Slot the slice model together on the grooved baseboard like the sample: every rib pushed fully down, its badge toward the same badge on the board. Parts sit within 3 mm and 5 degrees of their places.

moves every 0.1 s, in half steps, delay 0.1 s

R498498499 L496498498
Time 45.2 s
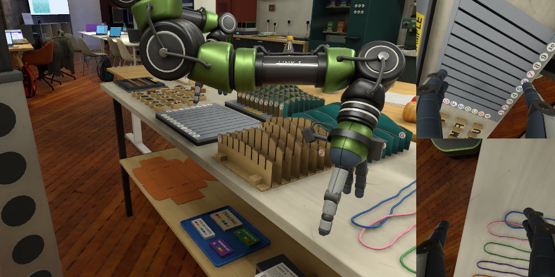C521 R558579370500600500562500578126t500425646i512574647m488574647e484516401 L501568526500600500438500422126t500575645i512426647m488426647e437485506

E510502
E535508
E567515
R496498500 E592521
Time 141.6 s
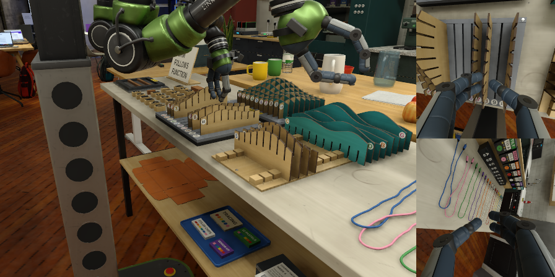C521 R561523386575559468554419477012t500485645i512514647m488514647e461518431 L511561504501597522540520411011t500514645i512486647m488486646e421518529

L570468404501576487500
L572476395499578487500
L569478390497580486500
L564480388495580485500
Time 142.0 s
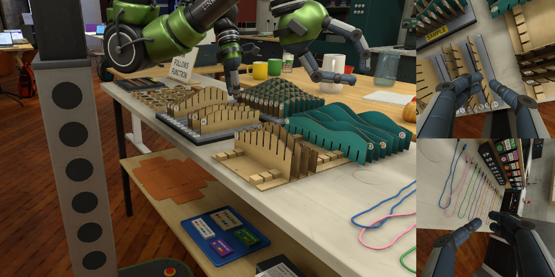C521 R562523386574559468554419477012t500485645i512514647m488514647e460518431 L522557490515597520505519402011t500514645i512486647m488486646e432519526

L558480386495580487500
L555478384492580488500
L549478382492580488500
L543480381489580489500
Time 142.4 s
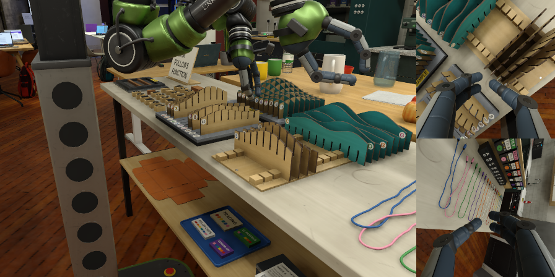C521 R561523386574559468554419477012t500485645i512514647m488514647e460518431 L532554471529595507463518409011t500514645i512486647m488486646e445519520

L536486383489580489500
L527500392489574491500
L519518406490566494500
L512538436493546495500
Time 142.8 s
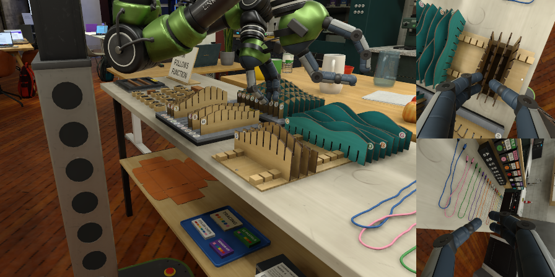C521 R562523386574559468554419477012t500485645i512514647m488514647e460518431 L539553449533593486425517436011t500514645i512486647m488486646e460515511

L505546461494528498500
L500544485
L497532497498504499500
L497518501
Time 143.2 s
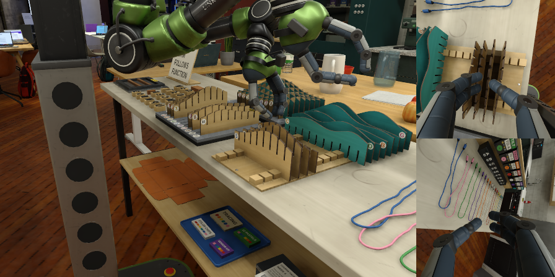C521 R562523386574559468554419477012t500485645i512514647m488514647e460518431 L540559444532593480418516445011t500514645i512486647m488486646e462514509

hold
hold
hold
L497508501
L495518502
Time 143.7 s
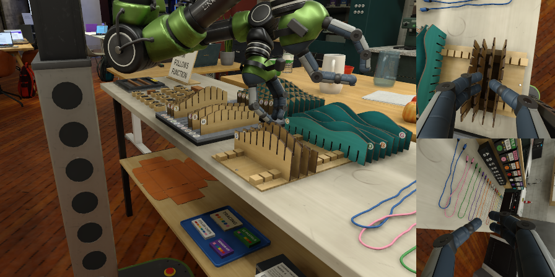C521 R562523386574559468554419477012t500485645i512514647m488514647e461518431 L540561444532593480418516445011t500514645i512486647m488486646e462514509

L495526502
L495526502
L497520503
L497514501t500496500i500505500m500504500
